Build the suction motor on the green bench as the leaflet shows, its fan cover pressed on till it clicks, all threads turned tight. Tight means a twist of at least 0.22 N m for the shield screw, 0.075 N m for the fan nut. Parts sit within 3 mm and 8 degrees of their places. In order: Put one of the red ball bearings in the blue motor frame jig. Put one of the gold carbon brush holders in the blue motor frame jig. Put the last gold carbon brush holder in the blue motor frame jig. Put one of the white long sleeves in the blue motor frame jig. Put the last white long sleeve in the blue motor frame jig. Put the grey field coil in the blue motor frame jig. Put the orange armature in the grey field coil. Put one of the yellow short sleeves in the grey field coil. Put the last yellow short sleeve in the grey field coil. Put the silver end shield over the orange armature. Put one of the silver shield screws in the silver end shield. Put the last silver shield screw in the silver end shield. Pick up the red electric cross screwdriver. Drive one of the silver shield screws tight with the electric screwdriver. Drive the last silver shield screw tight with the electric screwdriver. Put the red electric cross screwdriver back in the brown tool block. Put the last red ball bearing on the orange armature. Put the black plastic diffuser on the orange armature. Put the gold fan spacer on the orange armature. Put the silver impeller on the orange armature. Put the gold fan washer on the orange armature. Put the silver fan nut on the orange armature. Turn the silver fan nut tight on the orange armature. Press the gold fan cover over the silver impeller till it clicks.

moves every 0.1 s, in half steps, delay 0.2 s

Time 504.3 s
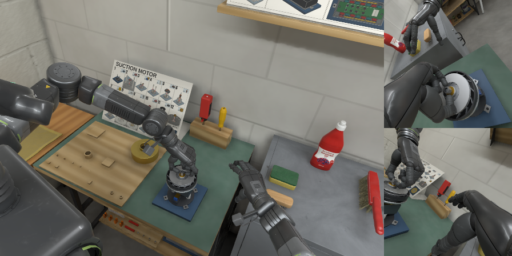C540 R547681398477576560484436575096t515488623i521606624m504606625r487607622l472604602e555619288 L502686410500600500403500524010t517471607i518435608m506457574r490460565l479461559e407614433

L496500497500430500500
L498496501500426500500
L498496501499414498500
L497496499500402500500
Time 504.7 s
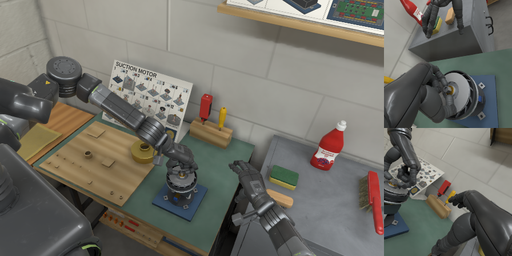C540 R547681399477576560484436575096t515488623i521606624m504606625r487607622l472604602e554619288 L501686409499600500402500478010t517471607i518435608m506457574r490460566l479461559e408608432

L496498497502394499500e571516472
L496498497502392499500
L496498497500394500500e582512457
L494498497499400503500
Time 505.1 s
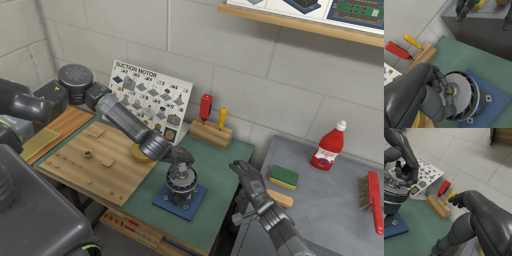C540 R547681399477576560484436575096t515488623i521606624m504606625r487607622l472604602e554619288 L501686410500600500437500422010t517471607i518435608m506457574r490460566l479461559e417612429

L494498497501418502500
L494500497501440502500
L496498497500462500500
L497498499498480501500
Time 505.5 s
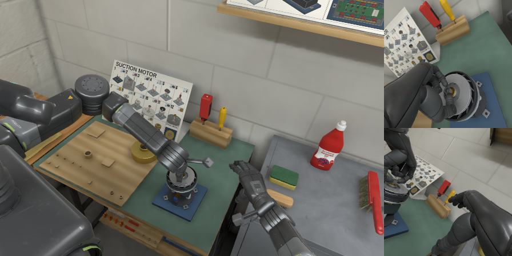C540 R547681399477576560484436575096t515488623i521606624m504606625r487607622l472604602e555619288 L501686409501600500495500400010t517471607i518435608m506457574r490460566l479461559e431615421

L497498499
hold
hold
L497498499500504500500t501495500i501505500
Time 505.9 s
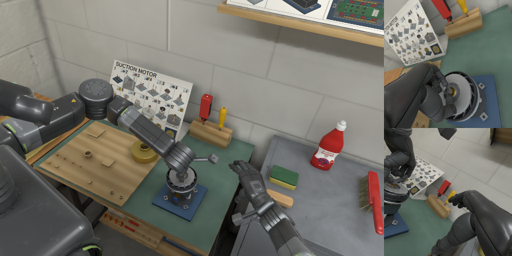C540 R547681399477576560484436575096t515488623i521606624m504606625r487607622l472604602e554619288 L501686409500600500508500400010t517471607i518435608m506457574r490460566l479461559e434617419

L497498499500510500500
L498498501500520500500i500505500
L496498502500532500500t500498500i500505500e485484510
L496498502500550500500t499501500i500505500
L496498502500568500500t500502499i500501499
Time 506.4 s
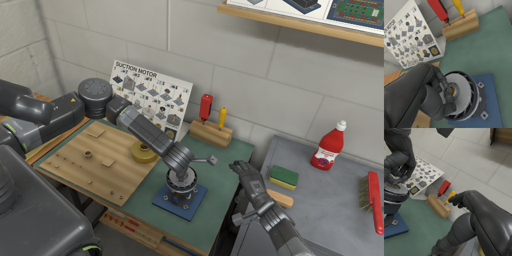C540 R547681399477576560484436575096t515488623i521606624m504606625r487607622l472604602e555619288 L501686409500600500501500400004t518467607i518440608m506457574r490460566l479461559e433617420

L499498503500592500500t500498498i500502498m500500498r500500498l500499499
L499498503499612498500t501493496i501504496m500500497r500500497l501500497e418480543
L498498501499622498500i501505497m500500497
L499496498499620498500t500493497i501507497m500500497r500500497l501500497
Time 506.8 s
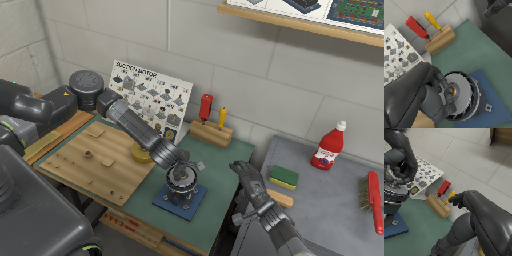C540 R547681399477576560484436575096t515488623i521606624m504606625r487607622l472604602e554619288 L501686410499600500457500410004t518468606i518442607m507456573r490460566l479461559e424614425

L501496497499600498500m500500497r500500497l500500497e444484519
L500496500499580498500m500500497e474468507
L499496498499566498500i502508497m500500497r500500497l500500498
L499498498499562498500t501493497m500500497l500499498
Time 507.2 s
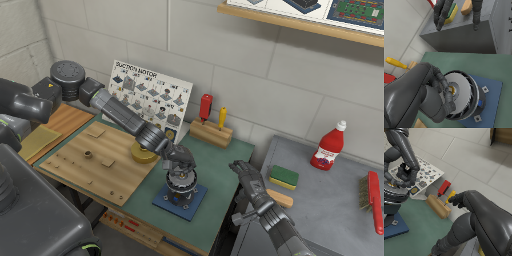C540 R547681399477576560484436575096t515488623i521606624m504606625r487607622l472604602e554619288 L501686410499600500405499467002t518466606i518442607m507456569r490460562l479461555e410610431

L500496500499560498500
L500496500499560498500m500500497r500499498l500499498e489540509
L499496498499558498500e488580511
L499498498499560498500e492596507
